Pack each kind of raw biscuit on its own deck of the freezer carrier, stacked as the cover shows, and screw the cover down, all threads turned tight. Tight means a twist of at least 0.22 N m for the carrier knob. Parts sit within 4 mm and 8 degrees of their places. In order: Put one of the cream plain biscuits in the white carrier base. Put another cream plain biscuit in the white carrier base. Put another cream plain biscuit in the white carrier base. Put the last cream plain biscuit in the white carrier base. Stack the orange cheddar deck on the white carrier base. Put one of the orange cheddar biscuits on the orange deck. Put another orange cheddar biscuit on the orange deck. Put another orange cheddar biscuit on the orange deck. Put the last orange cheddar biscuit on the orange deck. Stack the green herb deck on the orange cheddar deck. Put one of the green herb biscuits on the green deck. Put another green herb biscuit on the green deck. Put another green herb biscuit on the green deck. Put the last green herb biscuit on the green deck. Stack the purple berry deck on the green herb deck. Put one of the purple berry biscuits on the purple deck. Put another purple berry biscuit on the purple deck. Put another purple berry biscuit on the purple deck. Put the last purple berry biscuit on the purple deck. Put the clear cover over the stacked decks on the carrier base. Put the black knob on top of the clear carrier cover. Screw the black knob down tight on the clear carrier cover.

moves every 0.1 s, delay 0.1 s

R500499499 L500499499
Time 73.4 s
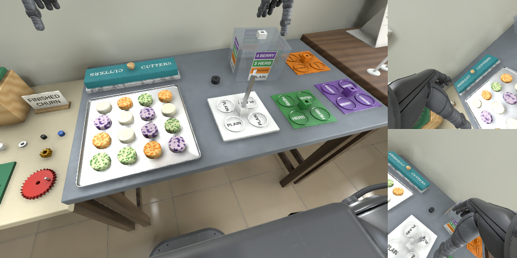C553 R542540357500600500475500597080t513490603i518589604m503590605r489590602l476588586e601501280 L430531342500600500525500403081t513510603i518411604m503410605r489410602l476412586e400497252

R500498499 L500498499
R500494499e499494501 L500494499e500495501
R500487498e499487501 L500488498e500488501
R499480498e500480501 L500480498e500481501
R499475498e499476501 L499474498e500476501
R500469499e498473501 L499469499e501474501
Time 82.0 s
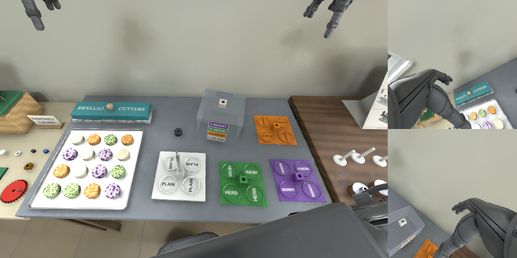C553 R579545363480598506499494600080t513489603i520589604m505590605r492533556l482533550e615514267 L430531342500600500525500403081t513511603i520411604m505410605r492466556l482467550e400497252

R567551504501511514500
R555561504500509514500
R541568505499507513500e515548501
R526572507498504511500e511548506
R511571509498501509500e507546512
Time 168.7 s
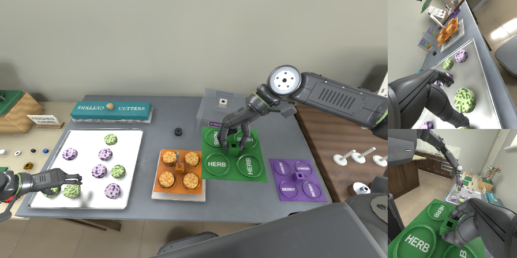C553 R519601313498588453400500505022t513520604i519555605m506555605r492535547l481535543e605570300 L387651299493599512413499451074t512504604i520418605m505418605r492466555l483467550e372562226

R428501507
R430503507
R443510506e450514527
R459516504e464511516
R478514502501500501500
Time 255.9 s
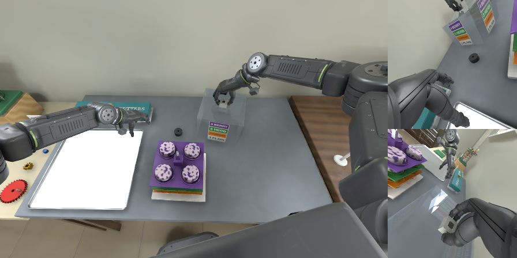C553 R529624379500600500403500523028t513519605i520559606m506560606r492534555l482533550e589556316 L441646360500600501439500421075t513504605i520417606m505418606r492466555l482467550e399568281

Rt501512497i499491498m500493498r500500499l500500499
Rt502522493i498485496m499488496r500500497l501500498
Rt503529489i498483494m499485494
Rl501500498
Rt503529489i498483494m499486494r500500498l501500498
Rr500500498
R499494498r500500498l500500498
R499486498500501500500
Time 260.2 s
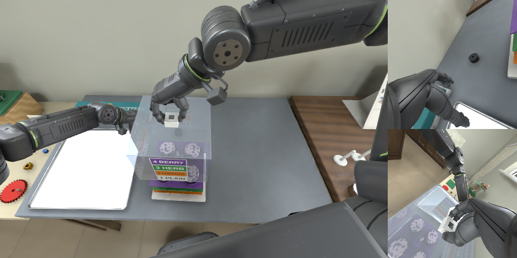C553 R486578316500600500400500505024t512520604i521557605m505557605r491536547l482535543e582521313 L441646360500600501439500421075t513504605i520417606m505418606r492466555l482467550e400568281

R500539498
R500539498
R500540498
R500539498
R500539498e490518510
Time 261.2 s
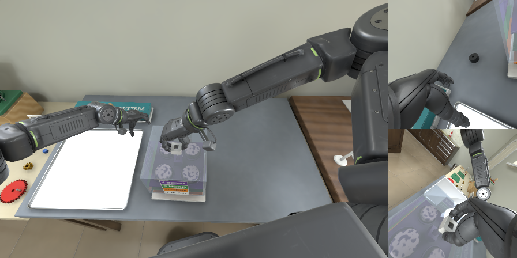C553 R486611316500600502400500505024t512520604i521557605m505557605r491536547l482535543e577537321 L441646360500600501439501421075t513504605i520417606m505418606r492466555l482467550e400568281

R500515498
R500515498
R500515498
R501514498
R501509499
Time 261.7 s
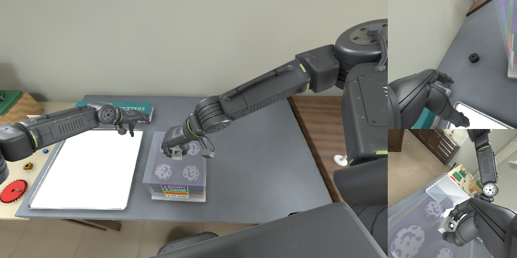C553 R486619315500600502400500506024t512520604i521557605m505557605r491536547l482535543e576543322 L441646360500600501439501421075t513504605i520417606m505418606r492466555l482467550e400568281

hold
hold
hold
hold
R500499498t503523493i498487497m500489496 L512499500499497500500t500497500i500501500m500502500
R500496498t501508498i499496499m500496499 L525499502498493501500t500495500i500503500m500504500
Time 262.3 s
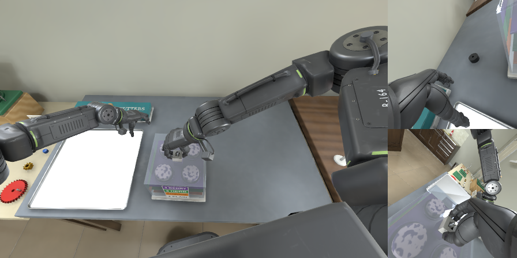C553 R486621316500600502400500506024t512520604i521557605m505557605r491536547l482535543e576544322 L442646360500600500439500420074t513504605i520417606m505418606r492466555l482467550e400568282

R501485499t500499500i500501500m500501500 L541499505496488501500m500504500
R503471500500499500500t500499500i500501500 L552499507495483502500t500496500i500503500m500505500
R514459506t500499500i500502500m500502500 L560498508494479503500t500496500i500503500m500505500e549489530
R528457513500498499500t500497500i500503500m500503500r500500501l500500501e532471480 L563498508494477503500e556494528
R543468521499497500500t500492500i500509500m500509500r500498503l500499503e547488473 L562501508495478503500i500503500m500502500e560501524
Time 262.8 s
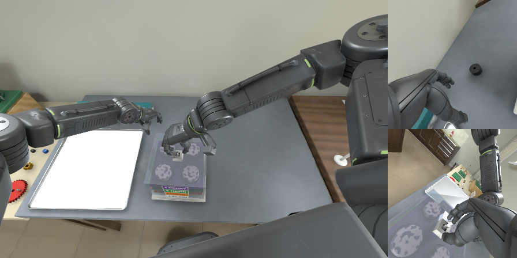C553 R489611317500600502400500505028t512518605i520559606m505559606r491536547l482535543e581535318 L461646363498600493458493409062t513498605i520422606m505424605r492466555l482467550e417563293

R554481526499496500500t500488500i500513500m500513500r500499505 L557506508495480502500
R560492530499496500500r500499503l501498504 L543513506497485502500t500497500i500499500m500502500
R562497531499496500500t500494500r500500502l500500503 L527518503498491501500t500495500i500499500r500499498l500500498
R562500531499496499500r500500502 L512515500t500501500i500498500m500500499r500500501l499500500
R561501531499496499500l500500501 Lt500502500i500502500m500499500r500500501l500500501
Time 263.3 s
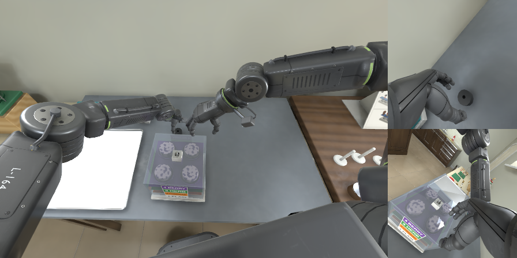C553 R512604330499600501400499499053t512507605i520572606m505572606r491534552l482533548e602540304 L480651366497599486481486403056t513494605i520423606m505427605r492466554l482467549e435569297

R560503531499496499500r500500502l500500501e522513477 Ll500500501
R558506529500496499500r500500502e517510481 Lt500501500
R545514523l501500501
R531520514r500500502 L500499499
R516517506
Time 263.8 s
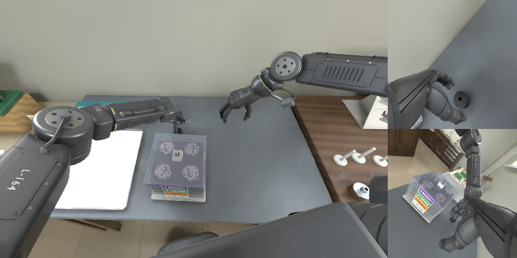C553 R535607342499600500400499494053t512506605i520572606m505572606r491534554l482533549e610546296 L481652367497599486482486403059t513496605i520425606m505426605r492466556l482467550e435569298

R506509502500500499500
Rl500499501
hold
hold
hold
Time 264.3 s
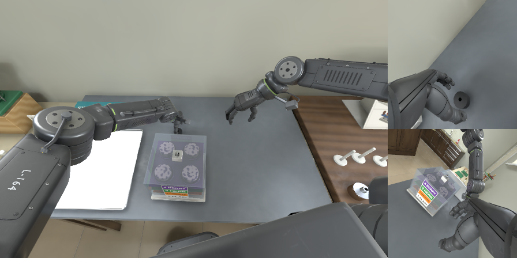C553 R538611344500600500400500494053t512506605i520572606m505572606r491534556l482532550e610546296 L481652367497599486481486403059t513496605i520425606m505426605r492466556l482467550e435569297

hold
R498499498 L499499498
L498499498
R498499498
hold
hold
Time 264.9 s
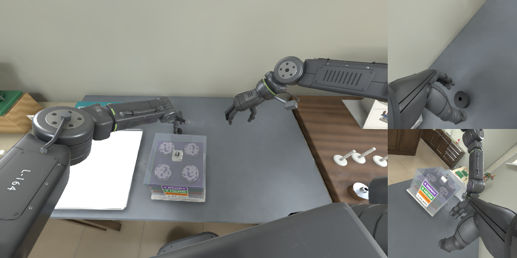C553 R538611344500600500400500494053t512506605i520572606m505572606r491534556l482532550e610546296 L480652367497599486481486403059t513496605i520425606m505426605r492466556l482467550e435569297

L500506498t500498500m500503500
L500514498t500496500i500502500m500505500
L499519498e509522495
L499518499t500496500i500503500m500505500e508524493
L498513498t500496500m500505500
Lt500496500i500502500m500505500
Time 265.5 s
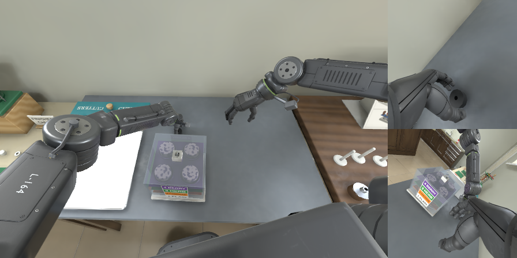C553 R538611344500600500400500494053t512506605i520572606m505572606r491534556l482532550e610546296 L481658366498599486482486403050t513492605i520427606m505431606r492466556l482467550e438577296

Lt500496500i500503500m500505500
Lt500496500m500505500
L500499498500499500500t500496500i500503500m500505500
Lt500496500i500503500m500506500
Lt500496500i500504500m500506500
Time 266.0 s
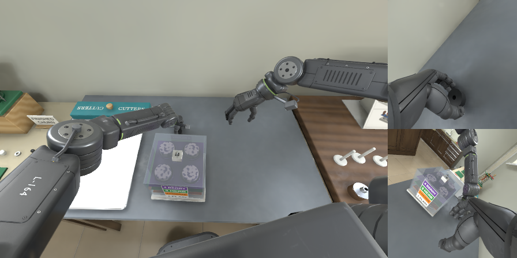C553 R538611344500600500400500494053t512506605i520572606m505572606r491534556l482532550e610546296 L480659366498599486482486403040t513487605i520431606m505439606r492466556l482467550e438577295

Lt500501500i500504500m500500499
Li500505499
Li500506499
Li500506500
hold
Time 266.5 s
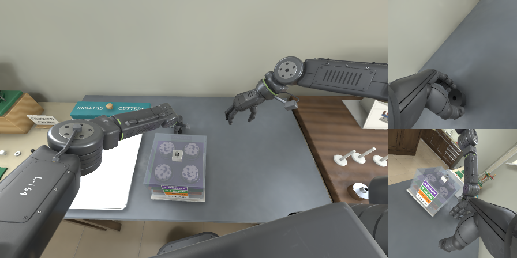C553 R538611344500600500400500494053t512506605i520572606m505572606r491534556l482532550e610546296 L481659366498599486482486403037t513488605i520438605m505439605r492466556l482467550e438577295

Li500504500e500506498
L499496499i500506500
L499485499i500504500
L499470498501498500500t500492499i500503499m500502500r500500499
L499452498501491500500t501486498i499503498m500504499r500500497l501500498
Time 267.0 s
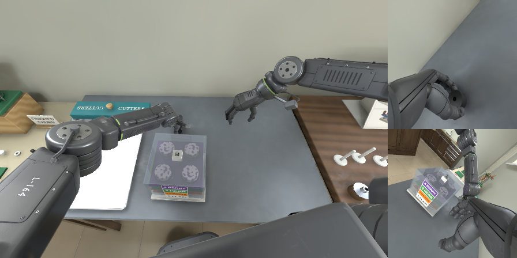C553 R538610344500600500400500494053t512506605i520572606m505572606r491534556l482532550e610546296 L481657366498599486482486403036t513489605i520443606m505439605r492466556l482467550e435576296

L499440497500482500500t501485498i499504499m500505499
L499432492500473500500t501486497i499507498m500505498
L500431483500468500500t501485497i499510498m500506498r500500498l500500498e489460506
L502437469500464500500t501484497i499511497m500508498r500500498e492456505
L503446455499461500500t502481496i499512497m500509498r500500498l500500498e496448504
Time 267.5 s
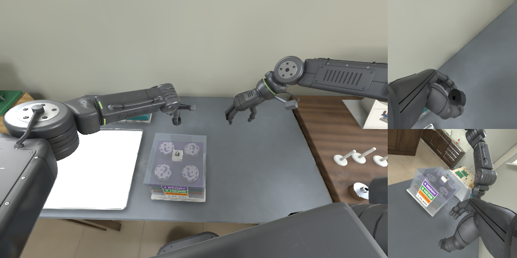C553 R538611344500600500400500494053t512506605i520572606m505572606r491534556l482532550e610546296 L481630363502599487515487402031t513485604i520441605m505440605r492466552l483467547e428559298

L505456442499460500500t502479495m500509497r500500498l501500498e504442502
L505464435499459500500r500500498e514436500
L505469431499460500500r500500498l500499498e524434497
L504472431498461500500r500500498e527438493
L504474432498465501500e527445490
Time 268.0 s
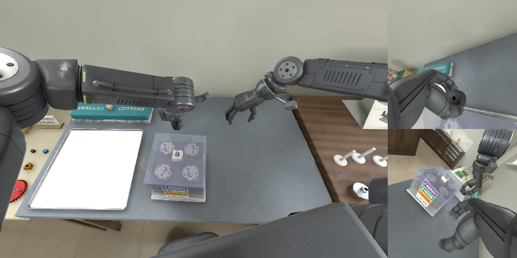C553 R538611344500600500400500494053t512506605i520572606m505572606r491534556l482532550e610546296 L484613338511599491567486427031t513485604i520442605m505441605r492467549l483467545e432532297

L503479436498470501500e525456489
L502493449498478501500r499499499l500499499e520475494
L501506464499486501500
L500510480499493501500
Lt502482496i498510497m499507497r500499499l500499499
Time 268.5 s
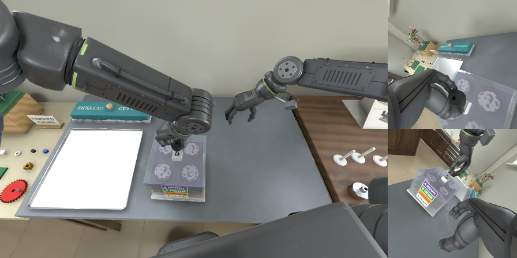C553 R538611344500600500400500494053t512506605i520572606m505572606r491534556l482532550e610546297 L486609317513599495589487456031t513485604i521442605m505441605r491466548l482466543e440522295

L499502497499499500500t502486497i498508498m500506498
R499499498 Lr500499499
Lr500499499
hold
L499500499499500502500
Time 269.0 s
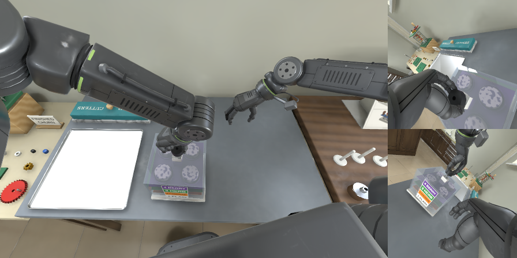C553 R538611344500600500400500494053t512506605i520572606m505572606r491534556l482532550e610546297 L486610316512599494589486457031t514485604i520442605m505441604r492464547l482465543e440522295

L499501500497500503500e509499500
L499501500496500504500
L499501500496500504500e513497499
L498502500498500503500
L498504499499500502500
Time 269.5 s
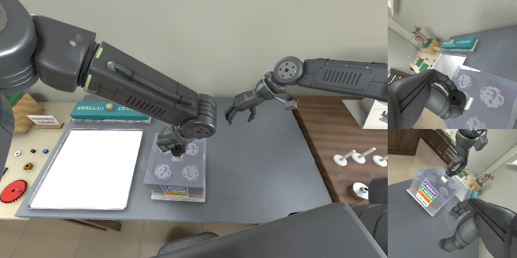C553 R538611344500600500400500494053t512506605i520572606m505572606r491534556l482532550e610546297 L485610316508599490590489458031t514485604i520442605m506441604r492464546l482465543e444521295

L498505499
L499506498
hold
hold
hold
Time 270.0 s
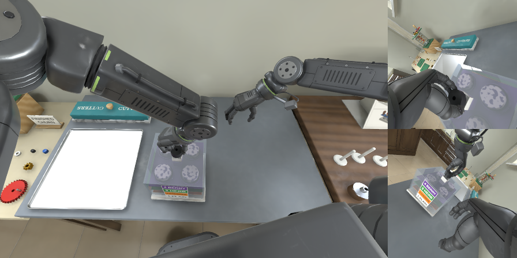C553 R538611344500600500400500494053t512506605i520572606m505572606r491534556l482532550e610546297 L485613316506599489590490458031t514485604i520442605m506441604r492464546l482465543e445522295

hold
L499502499
L499504499
L500505499
L500504499e499507503
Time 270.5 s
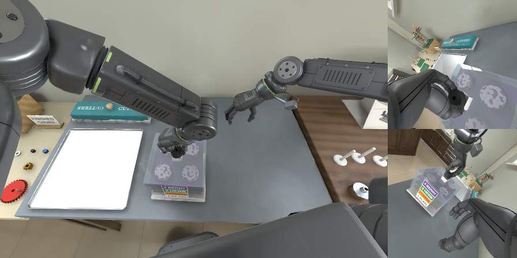C553 R538611344500600500400500494053t512506605i520572606m505572606r491534556l482532550e610546297 L485614316506599489590490458031t514485604i520442605m506441604r492464546l482465543e445523296

L499503498
Lt500484497i499510498m499507498
Lt501481496i499511497m499508498
Lt501479495i499512497m499509497
hold
L500501498500502500500
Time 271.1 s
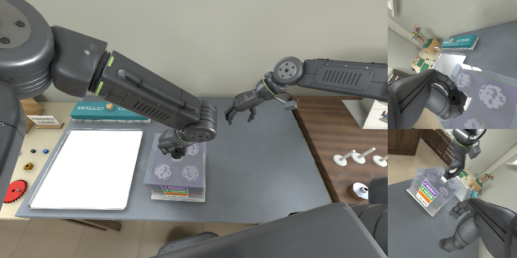C553 R538611344500600500400500494053t512506605i520572606m505572606r491534556l482532550e610546297 L485615316506599489590490458031t513485604i520442605m505441604r492464546l482465543e445524296

L500501499500514500500t501479495e493505501
L501501499500529500500e483508502
L501501499500545499500e474509501
L502501499500557499500e474496496
L502501498500564499500
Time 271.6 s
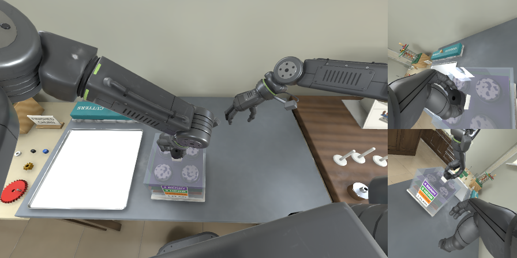C553 R538611344500600500400500494053t512506605i520572606m505572606r491534556l482532550e610546297 L485615316501599488562490422031t513485604i520442605m504441604r492464546l482465543e438525296

L503500497500567500500e460501493
L503500496500568500500e443521493
L502500496500568499500e436531490
L501501496501568499500
L501501495501568499500
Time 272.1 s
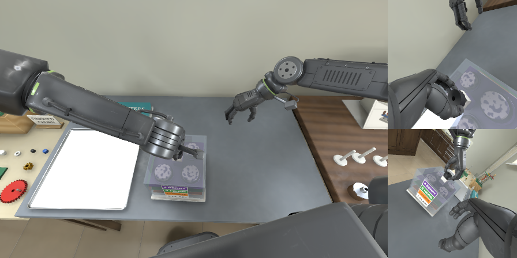C553 R538611344500600500400500494053t512506605i520572606m505572606r491534556l482532550e611546296 L487615316490599492467489406031t513485604i520442605m504441604r492464546l482465543e418530292

L501501494501569499500e485480486
L500501494500567499500e512461490
L499500495500555499500e530453493
L499499498501540498500e523472497
L500499499502530498500
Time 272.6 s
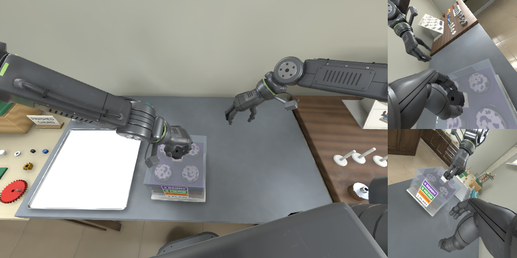C553 R538611343500600500400500494053t512506605i520572606m505572606r491534556l482532550e610546296 L486615314487599502406489467030t511485604i520443605m504441604r492464546l482465543e419517287

L499500499501527499500
L499500498500530499500m501507498e460558503
L498500498500541500500
L497500497500554500500
L497500497500563500500
